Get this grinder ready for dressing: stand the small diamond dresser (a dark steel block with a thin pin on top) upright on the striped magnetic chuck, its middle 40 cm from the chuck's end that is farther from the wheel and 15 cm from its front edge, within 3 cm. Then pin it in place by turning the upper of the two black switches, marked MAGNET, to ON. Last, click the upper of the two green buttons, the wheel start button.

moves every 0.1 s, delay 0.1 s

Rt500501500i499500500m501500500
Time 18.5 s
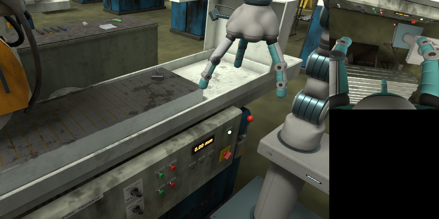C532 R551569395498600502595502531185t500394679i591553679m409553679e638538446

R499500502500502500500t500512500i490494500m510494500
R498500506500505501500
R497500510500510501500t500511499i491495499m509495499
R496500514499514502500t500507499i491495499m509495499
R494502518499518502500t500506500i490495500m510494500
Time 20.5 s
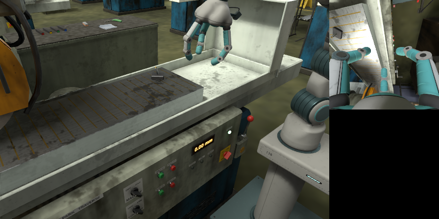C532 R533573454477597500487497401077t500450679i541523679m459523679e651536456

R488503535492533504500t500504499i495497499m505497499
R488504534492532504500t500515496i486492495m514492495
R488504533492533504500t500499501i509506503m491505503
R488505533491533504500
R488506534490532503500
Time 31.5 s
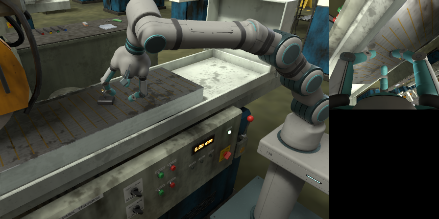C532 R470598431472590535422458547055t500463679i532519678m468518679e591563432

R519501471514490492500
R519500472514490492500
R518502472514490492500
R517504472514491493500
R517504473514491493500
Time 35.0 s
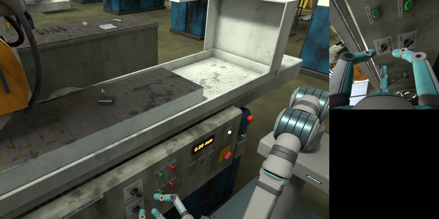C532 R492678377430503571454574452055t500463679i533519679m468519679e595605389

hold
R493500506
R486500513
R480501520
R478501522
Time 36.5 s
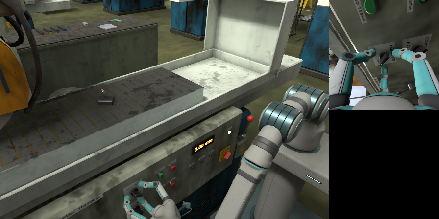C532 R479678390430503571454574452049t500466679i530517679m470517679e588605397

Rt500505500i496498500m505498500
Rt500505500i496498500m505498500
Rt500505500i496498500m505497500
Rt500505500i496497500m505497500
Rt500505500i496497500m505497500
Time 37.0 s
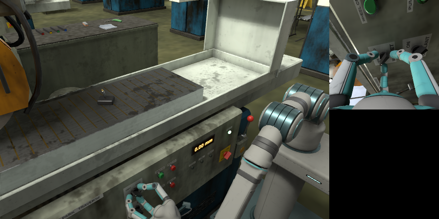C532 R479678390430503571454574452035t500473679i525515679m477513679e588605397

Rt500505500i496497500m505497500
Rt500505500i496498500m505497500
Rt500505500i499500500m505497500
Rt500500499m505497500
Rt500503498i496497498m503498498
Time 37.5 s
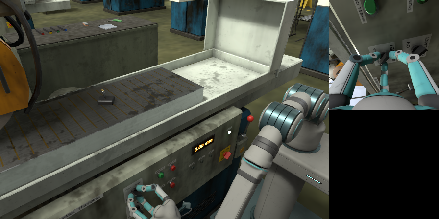C532 R479678390430503571454574452025t500479680i522513679m483510680e588605397

Rt500506497i491494496m506496496
R500499501496500504500m507495495
R500499500488500512500t500506498i491495496m507495496
R500499500479501520500t500504498i491494495m507494495
R500499501472501527500t500506498i492494496m507493495
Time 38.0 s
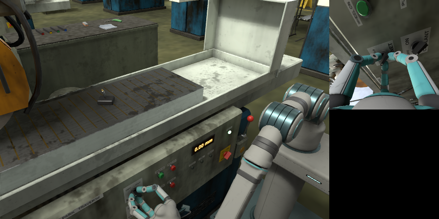C532 R478678390430503571442556440015t500483677i515511677m488511678e588605397

R501500502469501531500t500506497i493494496m507491494
R500501501467501533500t500507497i493494496m508491494
R500501501465501533500t500508496i492493495m509490494
R500501501465501533500i492493494m509490493
R500501501468501531500t500510495i492492494m509490493
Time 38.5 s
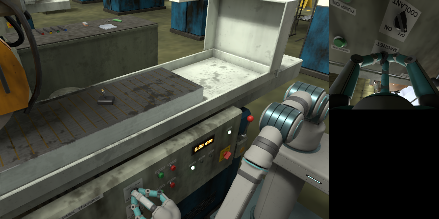C532 R479678390430503571431470434011t500482678i511510676m491510676e588606397

R500501501473501527500
R500501501478500521500
R500502501484500515500
R500502501490500510500
hold
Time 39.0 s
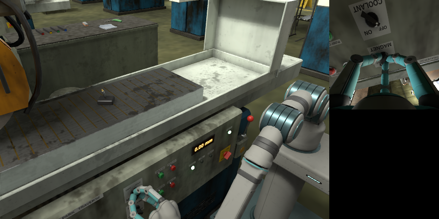C532 R479678390430503572450426455010t500483678i510510675m492510675e589607398

hold
Ri495493496m506492495
Rt500505497i499495498m501495497
Rt500496499i508500501m491501501
Rt500489501i514504503m484505503
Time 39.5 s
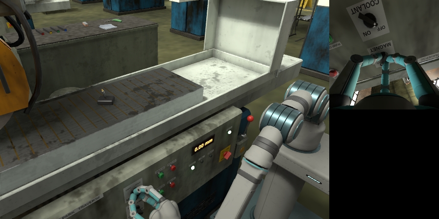C532 R478678390430503572451425455011t500482677i511510675m491510675e589607398

Rt500487502i516505504m482505504
Rt500491502i514505504m483505504
Ri507503502
Ri501501501m497501501
R501499499m502499500
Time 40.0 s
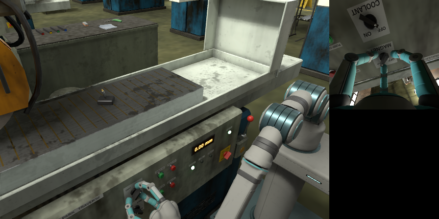C532 R478678391430503571451426455043t500470679i528516679m471516679e589607398

R507499493i498499500m503499500
R514499487t500505500i495497500m505498500
R523499487504499496500i495497500m505498500
R529499492509500491500t500505500i495497500m505497500
R529499501511500489500t500505500i494497500m505497500
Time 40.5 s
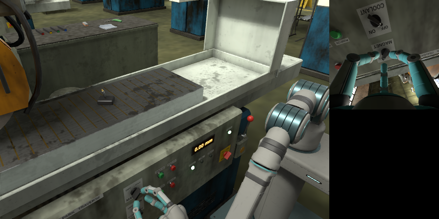C532 R488678385430503571446432450032t500475679i522513679m477513679e593604395

R526499511512500488500t500505500i495497500m505497500
R524500516512500488500t500505500i494497500m505497500
R523500517512500488500t500505500i494496499m505497500
R523500516513500487500t500505500i494496499m505497499
R522499516513501488500t500505500i495497500m505497500
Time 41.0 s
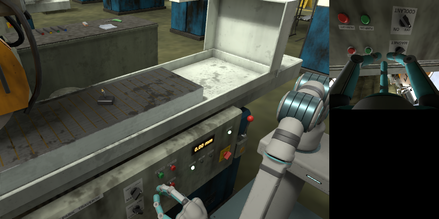C532 R502678393429503570434461436015t500483679i514508679m484509679e599593396

R518500521512501488500t500505500i495497500m505497500
R512500525512500488500t500505500i495497500m505497500
R501500525509500491500t500505500i495497500m505497500
R491500521505501495500t500505500i495497500m505497500
R489499515t500506499i496498499m505497499
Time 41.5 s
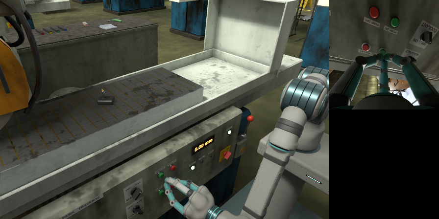C532 R506678405430504571429486431001t500489680i508505680m490505680e599587401

R492500510t500504498i494497497m505497497
R493500508t500505497i493496496m507496496
R494500507t500505497
R496500505t500507497i491495495m508496496
Rt500508496i490494494m509495495
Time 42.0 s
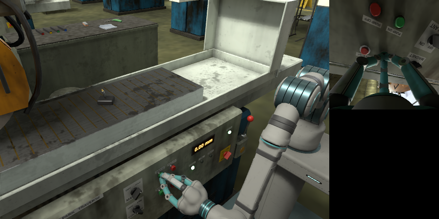C532 R503678409430503571429486431000t500490680i508504680m492504679e597587403

Rt500509496i489494493m510494494
Rt500510495i488493492m511494493
Ri487493492m512493493
Rt500511494i486492491m513493492
Rt500512493i485491490m514492491
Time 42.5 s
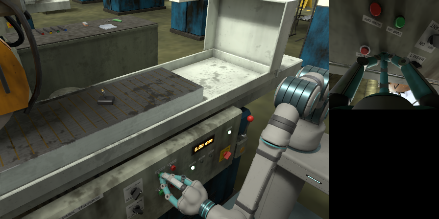C532 R503678409430503571429486431000t500490680i507504680m492504679e597587403

Rt500513493i484491489m515492490
R501500498i483490489m516491490
R507500491t500514492i482490488m517491489
R516498481t500508494i488493491m511494492
R525494474t500486500i509505498m491506498
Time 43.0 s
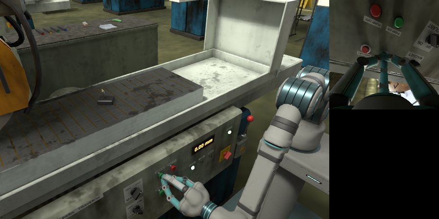C532 R506678405430503571429486431000t500491679i507504680m492504679e599587401

R529490473t500469500i534520502m472517500
R529486475t500460502i535521500m467520501
R525486479t500474500m471517502
R519488485t500486499
R511492492t500496499
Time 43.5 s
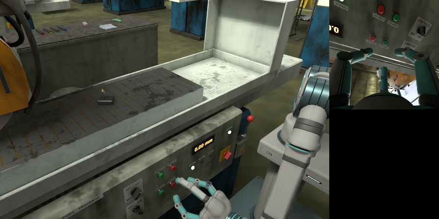C532 R520671392430504571429486431075t500452679i541524679m459524679e610583396

Ri502501500
hold
R500500500
hold
hold
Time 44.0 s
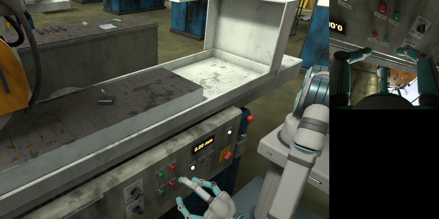C532 R521671391430504571429486431080t500450679i543525679m457525679e610583395

hold
hold
hold
hold
hold
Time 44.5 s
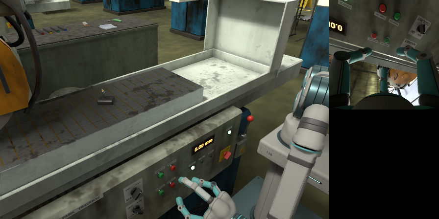C532 R521671391430504571429486431080t500450679i543525679m457525679e610583395

hold
hold
hold
hold
hold
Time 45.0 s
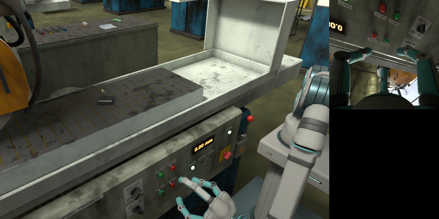C532 R521671391430504571429486431080t500450679i543525679m457525679e610583395

hold
hold
hold
hold
hold
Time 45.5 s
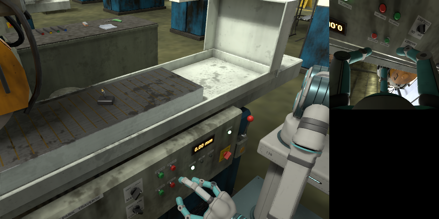C532 R521671391430504571429486431080t500450679i543525679m457525679e610583395

hold
hold
hold
hold
hold
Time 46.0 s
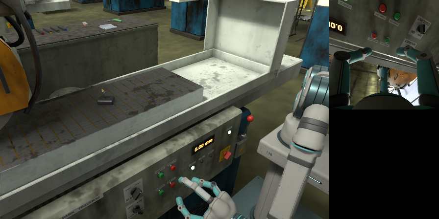C532 R521671391430504571429486431080t500450679i543525679m457525679e610583395

hold
hold
hold
hold
hold
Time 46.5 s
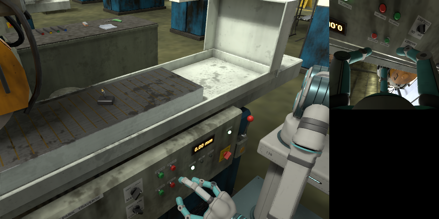C532 R521671391430504571429486431080t500450679i543525679m457525679e610583395

hold
hold
hold
hold
hold
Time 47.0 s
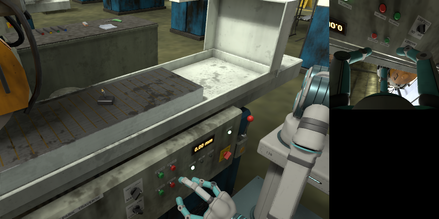C532 R521671391430504571429486431080t500450679i543525679m457525679e610583395

done
